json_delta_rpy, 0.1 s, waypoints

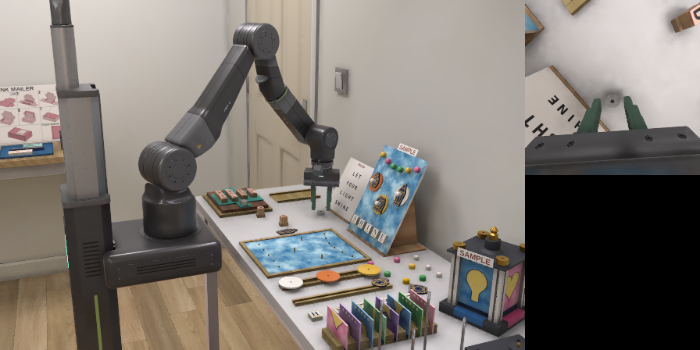R 566 106 31, -1 0 -100, -87 50 1, 35. Base. Camera -217 -1478 653, 33 90 -28, 94 -35 -1

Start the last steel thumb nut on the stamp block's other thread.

{"arm": {"position": {"x": 0.4, "y": 0.1, "z": -15.9}, "rotation": {"roll": -0.1, "pitch": -0.1, "yaw": -0.6}}, "base": {"forward": 0.0, "left": -0.3, "turn_left": 0.0}}
